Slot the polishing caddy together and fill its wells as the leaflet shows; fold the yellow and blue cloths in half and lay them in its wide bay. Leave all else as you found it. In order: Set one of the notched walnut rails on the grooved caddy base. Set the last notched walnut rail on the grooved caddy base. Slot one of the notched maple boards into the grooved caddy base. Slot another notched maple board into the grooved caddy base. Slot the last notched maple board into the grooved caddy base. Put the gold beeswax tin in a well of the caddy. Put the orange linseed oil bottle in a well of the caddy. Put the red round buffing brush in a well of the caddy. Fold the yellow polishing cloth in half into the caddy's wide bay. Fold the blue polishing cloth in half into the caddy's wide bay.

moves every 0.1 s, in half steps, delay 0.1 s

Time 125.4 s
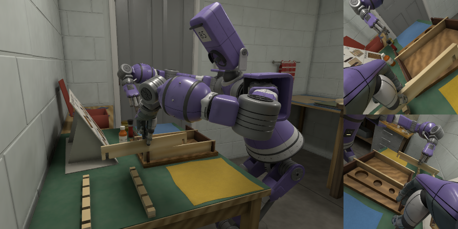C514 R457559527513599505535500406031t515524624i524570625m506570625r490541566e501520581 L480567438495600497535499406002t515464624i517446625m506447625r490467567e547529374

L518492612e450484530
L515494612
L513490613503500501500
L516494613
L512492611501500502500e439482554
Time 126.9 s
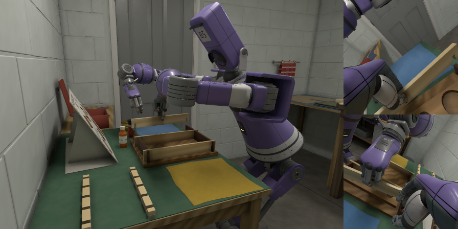C514 R460559518513599506535501406032t515524624i524570625m506570625r490541566e500520579 L489569517492600498534501406002t515464624i517446625m506447625r490467567e509522421

R522502438 Le501502497
R518502455
R515504469
R507502486 L500500500
hold
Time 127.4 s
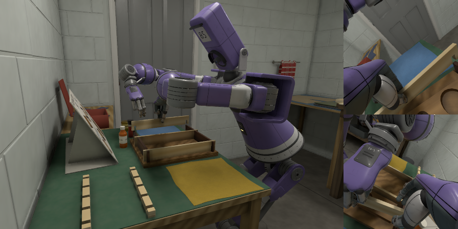C514 R464559507513599506535501406032t515524624i524570625m506571625r490541566e498519576 L490570517492600499534502406002t515464624i517446625m506447625r490467567e509522420

R500500500498498501500
hold
R500500500500500500500
hold
R500502500t500503500i500497500m500497500
R499514498t500505500i500495500m500495500 L500500500500506500500
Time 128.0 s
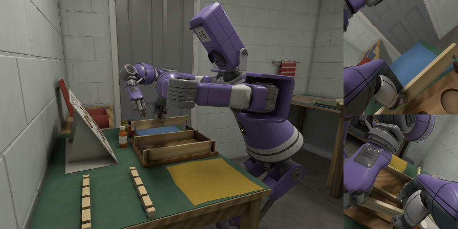C514 R464559507513599505535500406031t515524624i524570625m506570625r490541566e498519576 L490570517492600499534502406002t515464624i517446625m506447625r490467567e509522420

R497526499i500495500m500495500 L500498500502514499500
R498534501t500504500i500495500m500495500 L499498498502516496500
R500540500t500504500i500495500m500495500 L499500498502514496500
R500538500t500504500i500495500m500495500 L500500500502510499500
R500528500t500504500i500495500m500494500
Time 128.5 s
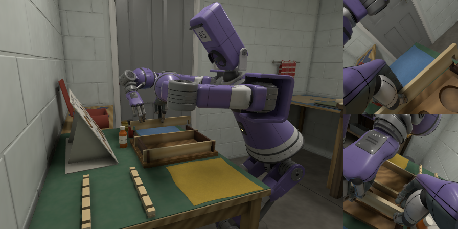C514 R464568507513599505535500406015t515531624i524562625m506562626r490541566e498523577 L490570517494600501523503403002t516464624i517446625m506447625r490467567e509524419

R500514500500502500500t500504500i500495500m500494500
Rt500504500i500495500m500494500
Rt500504500i500494500m500494500
Rt500499500i500494500m500499500
Rt500506498i499497499m499496498
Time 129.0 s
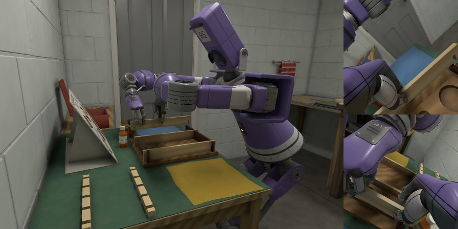C514 R464570507513599505534500406006t515533625i524555626m507555626r490541566e498524577 L490570517494600501523503403002t515464624i517446625m506447625r490467567e509524419

Rt502521493i498492496m499491495r500500498
Rt504533485i496487493m499485491r500500497
Rt504535483i496484492m499484490
Ri496483492m498483490r500500497
Rr500500497
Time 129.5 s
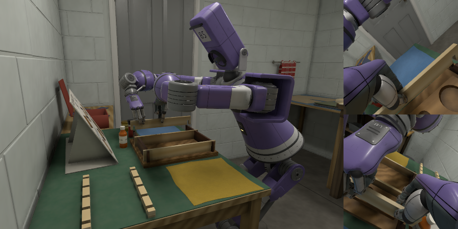C514 R464570507513599505534500406003t515537624i523554625m506554625r490541563e498524577 L489570517493600501523503403002t515464624i517446625m506447625r490467567e509524419

R500500500
Rr500500497
hold
R502502499497498499500 L503502501497498499500
R502506499r500501498 L503504501494498499500
R500510500497498499500 L501508502
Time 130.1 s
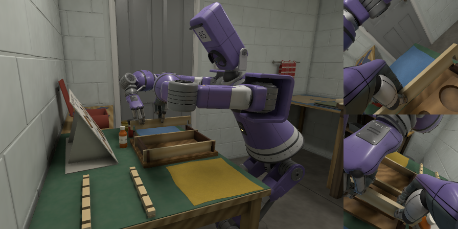C514 R464570507513599504535500406003t515537624i522554625m507554625r490541559e498524577 L490570517494600501523502403002t515464624i517446625m506447625r490467567e509524419

R500512500 L501512502
R500516500500500500500r500501498e500500500 L500516500
R500518500 L502518499
R500518500 L500518500
R500518500 L500518500
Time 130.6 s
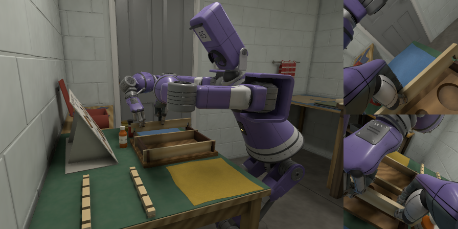C514 R464574507514599503536498407003t515537624i522554625m507554625r490542556e498526577 L490574517494600499524500403002t515464624i517446625m506447625r490467567e509526420

R500516500 L502518499
R500512500499500503500 L502516499
R499510498 L499514498498498501500
R495508496 L497512495
R494506499 L496508498
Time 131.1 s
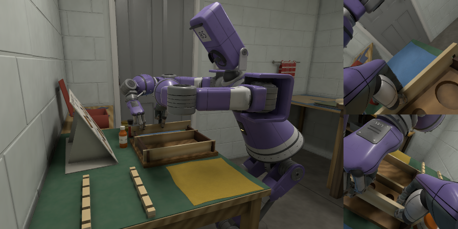C514 R464578506513599503536499407003t515537624i522554625m507554625r490542556e498527577 L490578517493600499524500403002t515464624i517446625m506447625r490467567e509528420

R497504502 L497506502
R502500506 L503504505
R508500505 L508504505
R508500502 L508504502
R505502497 L506504498
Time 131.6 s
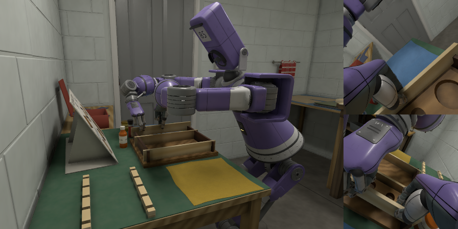C514 R464579507512599503536499407003t515537624i522554625m507554625r490542556e498528578 L490579517493600498524500403002t515464624i517446625m506447625r490467567e508528421

R500502496 L502506496
R495502496 L497506495
R494500499 L494506499e500498500
R495500503 L497506502500500500500e499496506
R500500504 L502506503
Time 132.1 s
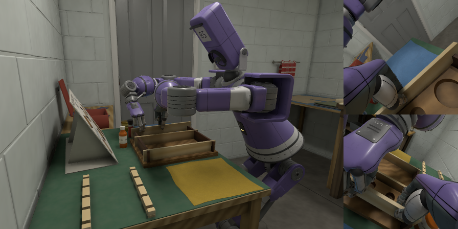C514 R464579506513599503536499407003t515537624i522554625m507554625r490542556e498528577 L490579517493600499524500403002t515464624i517446625m506447625r490467567e509528420

R505500504 L508506505
R506502501 L508506502
R505502497 L506506498
R501502497 L502508496
R497502499 L499508498
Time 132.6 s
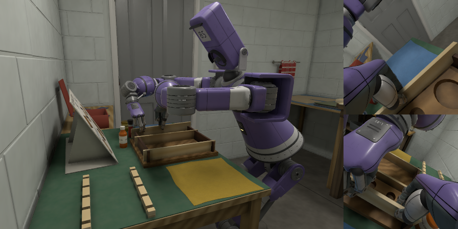C514 R464580507513599503536499407003t515537624i522554625m507554625r490542556e498528578 L490580517493600499524501403002t515464624i517446625m506447625r490467567e509528420

L500508500
R500502500 L501508502
L503508501
hold
hold
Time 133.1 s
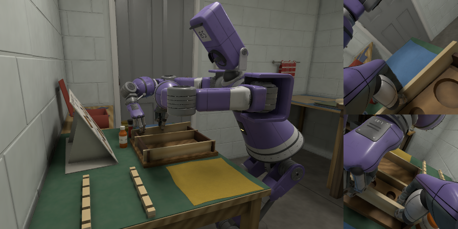C514 R464581506513599503536499407003t515537624i522554625m507554625r490542556e498529577 L490580517493600499524501403002t515464624i517446625m506447625r490467567e509529420

R500498500
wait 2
R500500500 L502504499
R498504501 L500510500
R498508501498500501500 L500514500498500501500
R500510500 L500514500
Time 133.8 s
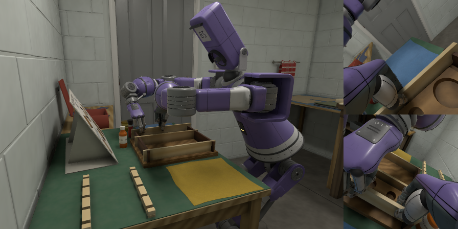C514 R464581507513599503536498407003t515537624i522554625m507554625r490542556e498529578 L490582517493600499524500403002t515464624i517446625m506447625r490467567e509530421

R500512500t503533484i498484493r500501500 L502514499
R500510500501500502500 L502514499
R500510500 L502514499499500503500
R501510502499500503500 L502516499
R501514502e503498505 L500520500
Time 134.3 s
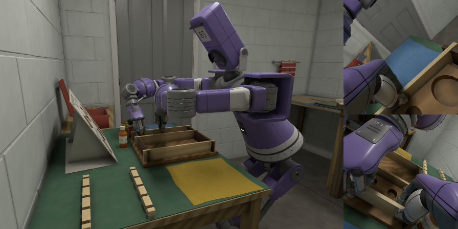C514 R464584507511599503536499407003t515537624i523554625m507554625r490543556e498530578 L490584517491600499524501403002t515464624i517446625m506447625r490467567e509531420

R498502501 L498500501500500500500
R498500501 L500500500499500498500
hold
hold
hold
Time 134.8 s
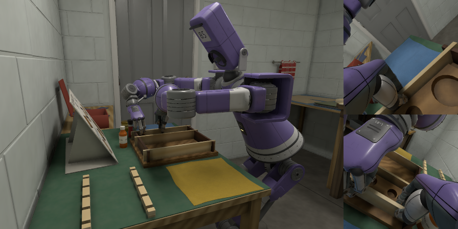C514 R464584507511599502536498407003t515537624i523554625m507554625r490543556e498529578 L490584517491600498524501403002t515464624i517446625m506447625r490467567e508531421

hold
Rt503532485i497486494m498483491 Lt504468485i503516493m499515492
R500502500t501516494i499493497m499492496 Lt502484494i501508497m499507496
R500504500t500499500i501500500m500499500 L502504499t500501500i499500500m501500500
R500502500i501501500m500501500 Li496500500m501499500
R500498500t500499500i500502500m500502500 L500498500t500501500i498499500m501498500
R500480500t500499500i499502500 L500480500t500502500i499499500m501498500
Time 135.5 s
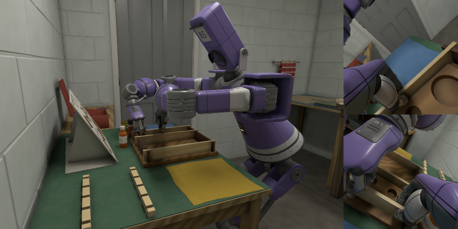C514 R464584507511599502536499407007t515534624i524556626m507556626r490543556e498529578 L490584517491600498524500403006t515466624i517444626m505445625r490467567e508531421

R499460506t500497500i499503500m500503500 L500460496t500503500i499497500m501496500r500499500
R490444528498500504500t500491500i500509500m500509500r500498504 L500444478t500508500i502491500m501490500r500496500
R479442556494498509500t500487500i500513500m500515499r500499505 L500442455t500508500i504489500m500488500r500496500
R469448582493498514500t500484500i501517500m500518499r500499505 L498458427502502499500t500505500i503490500r500496500e528480429
R465458594493496514500t500483500i500518500m500518500r500499506 L500482405503502498500i504495500r500497500e543496408
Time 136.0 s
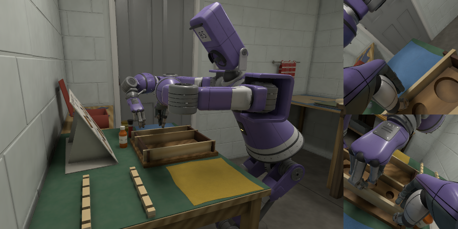C514 R461572515506600500537497407029t515524624i523568626m507569625r490542560e502526584 L490573511491600498524501403025t515474624i520435626m506434625r490463566e512525412

R460468600494494516500t500483500i500518500m500517500 L500492393505500497500i503498500e553508401
R453478597494490516500t500484500i500516500m499516500r500499504 L501496395502500496500r500498500e557508411
R449492597495486515500t500490500 L501498395502500496500i501500500e560512420
R443500596495484515500 L498496394502502496500e565514424
R438512592495480515500m500501500 L497500392502500496500e568512432
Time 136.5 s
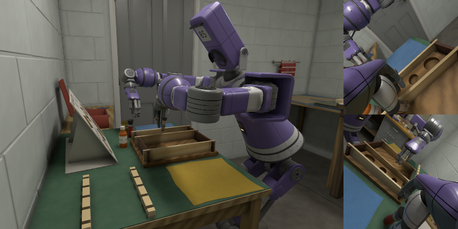C514 R449566541492599493545497411075t515502625i524592626m506592625r490541566e505525588 L490571483493600502524504403028t515475624i523432626m506432625r490460566e528528388

R435520587497480514500 L499502391e573510436
R446536571499482510500 L498504394501500497500e571510444
R458548553501486509500 L495506393501500497500e568510454
R476550530502492506500 L494510395500500496500e563510461
R490544511 L494512395e559508469
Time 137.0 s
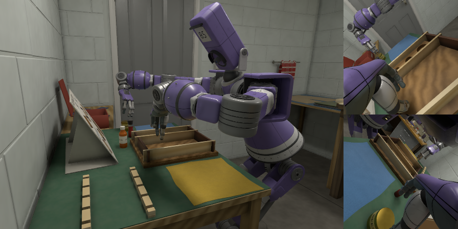C514 R435574559484598487558499418076t515501625i524592626m506593625r490541566e496528573 L490571454495600504524505403028t515475624i523432626m506432625r490460566e547531374

R498528501 L494514395498498497500e553506475
L494518395e549508480
L491520394498496497500e538504485
R499500498 L490522397
L490524399496498498500
